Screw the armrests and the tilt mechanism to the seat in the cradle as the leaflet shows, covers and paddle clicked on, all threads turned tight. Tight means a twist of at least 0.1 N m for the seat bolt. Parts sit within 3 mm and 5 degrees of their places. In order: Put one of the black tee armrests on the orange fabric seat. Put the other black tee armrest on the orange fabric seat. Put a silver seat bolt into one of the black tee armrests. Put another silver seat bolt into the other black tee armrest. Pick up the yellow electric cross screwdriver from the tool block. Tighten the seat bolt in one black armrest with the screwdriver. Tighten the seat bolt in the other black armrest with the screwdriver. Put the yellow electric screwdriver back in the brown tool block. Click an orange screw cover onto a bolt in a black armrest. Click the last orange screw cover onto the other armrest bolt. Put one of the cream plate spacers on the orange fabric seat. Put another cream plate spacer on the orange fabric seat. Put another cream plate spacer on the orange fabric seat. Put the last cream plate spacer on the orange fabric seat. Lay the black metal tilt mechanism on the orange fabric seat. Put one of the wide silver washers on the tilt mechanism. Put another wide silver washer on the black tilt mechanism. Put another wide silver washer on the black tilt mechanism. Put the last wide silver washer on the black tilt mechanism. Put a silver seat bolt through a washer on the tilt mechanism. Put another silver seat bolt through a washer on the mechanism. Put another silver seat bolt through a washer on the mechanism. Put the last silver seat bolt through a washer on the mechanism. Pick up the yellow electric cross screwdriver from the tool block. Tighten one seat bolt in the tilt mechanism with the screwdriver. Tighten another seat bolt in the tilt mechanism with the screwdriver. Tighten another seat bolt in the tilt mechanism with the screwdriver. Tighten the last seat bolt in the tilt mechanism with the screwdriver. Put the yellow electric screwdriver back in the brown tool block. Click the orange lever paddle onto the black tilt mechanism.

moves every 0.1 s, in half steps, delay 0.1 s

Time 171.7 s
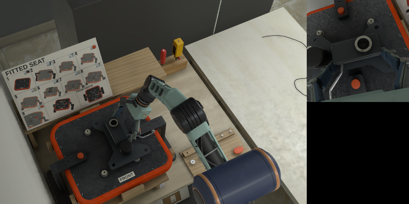C557 R481893465452584476454499589124e540780417

hold
R503492499495500502500
hold
R494494495495498502500
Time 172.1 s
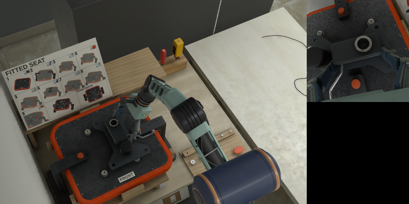C557 R481893465452584475454500589124e540781417

R479496488495496502500
R466500482495496502500
R462502478
R467502480
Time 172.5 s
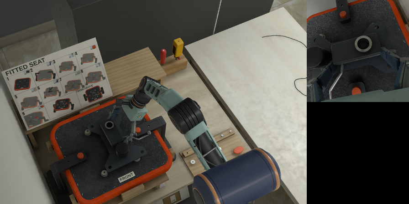C557 R476894462452584473452501588124e538782418

R478500485
R490500493
R499500497
R503500499
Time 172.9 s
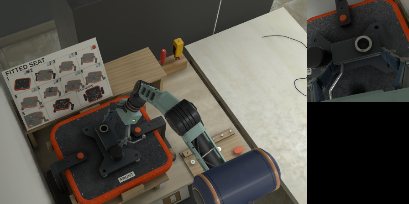C557 R471896459452583473452501588124e536783417

R504498500497502501500
R504496500497504501500
hold
hold
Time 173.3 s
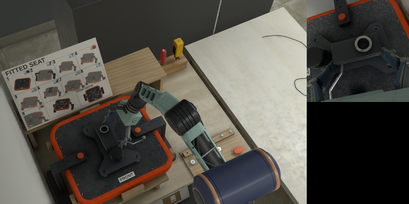C557 R471897459452584474454501589124e536784417

hold
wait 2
R503490499
hold
hold
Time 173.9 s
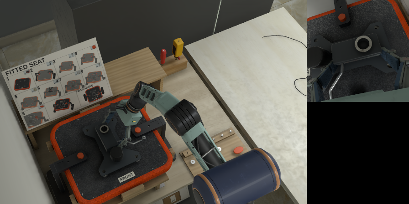C557 R471897459452584474454501589124e536783417

hold
R504490497497498501500
R504488497497496501500
R504490497497498501500
R503494499497502501500
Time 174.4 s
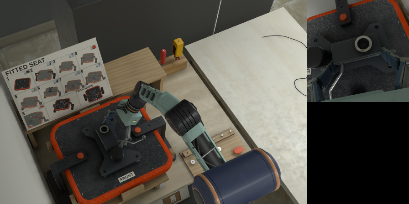C557 R471896459452584473452500588124e536783417

R503496499
R503494499496502500500
hold
hold
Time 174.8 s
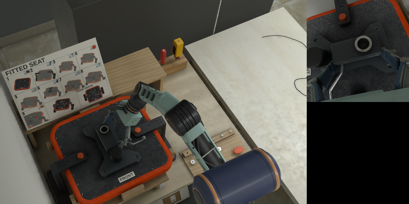C557 R471897459452584474454501589124e536783417

R503488499497498501500
R503488499497496501500
R502490501497498501500
R504494502497502501500
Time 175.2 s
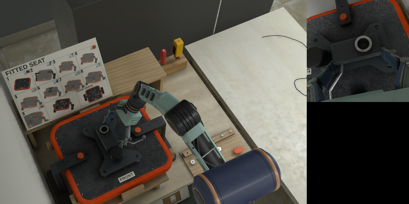C557 R471896459453584473452501588124e536783416

R503494499497504501500
hold
R503492499
hold
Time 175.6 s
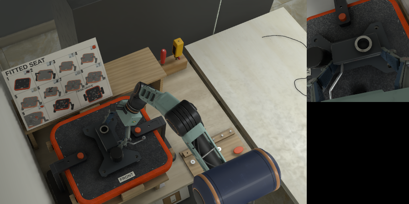C557 R471897459452584475454500589124e536783416

hold
R503496499
R503500499
R504502500
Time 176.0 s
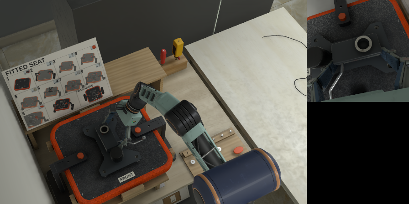C557 R471897459452584475453500589124e536783416

R504500500
R504502500
R504508500
Re491508500
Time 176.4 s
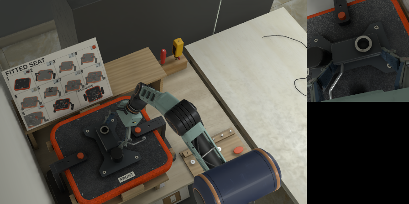C557 R471898459452584474453500588124e535784417

hold
hold
R503508499501500498510
R503500499501500498505
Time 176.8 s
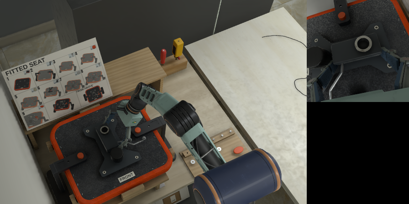C557 R471898459451584474453500588124e534784417

R503498499
hold
hold
hold
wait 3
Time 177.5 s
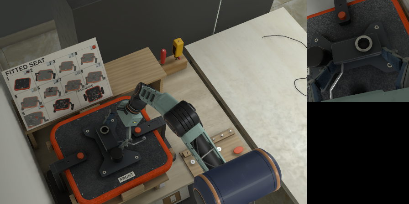C557 R472898459452584474453500588130e535784416

hold
R499502502
hold
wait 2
R507484503
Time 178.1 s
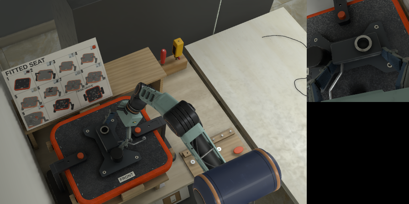C557 R472898459452584474453501588130e534784417

R514470507
R518466509
R516464508
R516458508
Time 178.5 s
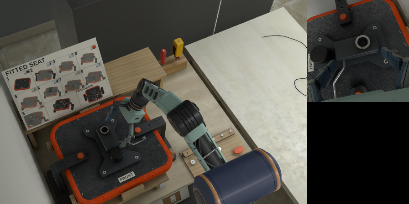C557 R475892461452584475454500589130e537782416

R516448508
R517442510
R517440510
R514452507
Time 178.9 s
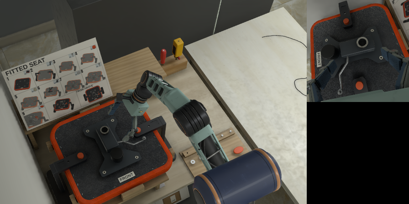C557 R478881463452584475454500589130e541777413

R509468504
R505484503
hold
hold
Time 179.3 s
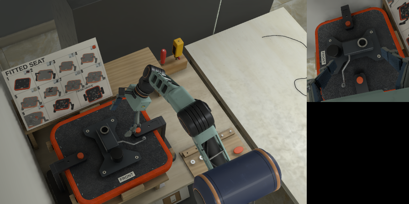C557 R480875464452584474453500588130e544775411

hold
R525496499502500496460
R555492495503500493460
R584490491504500491460
R602492490505500489460
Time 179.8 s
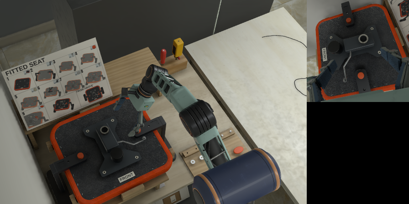C557 R486874463454585476453500589124e547772409

R611498490506500487460
R613504489507500486460
R613514489507500486460
R609522489505498485464
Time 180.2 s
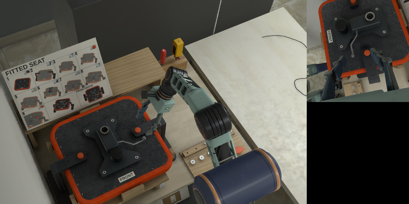C557 R509874461461590480454499589070e557766403

R608534491505500485500
R604544491505500485500
R598554489507500486500e504498502
R590564492507500486500e495504511
